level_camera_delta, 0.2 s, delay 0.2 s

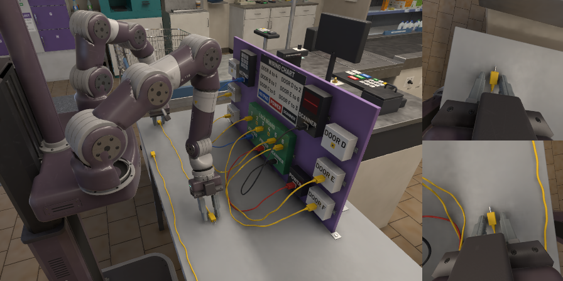R -4 670 596, 16 91 -39, -93 0 -38, 33. L -266 670 1200, -16 91 39, 92 0 38, 33. Base. Camera 1537, 0 55 84, 100 0 0

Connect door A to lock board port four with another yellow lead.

R500502500501500500467 L499502499500500500467 B500500500
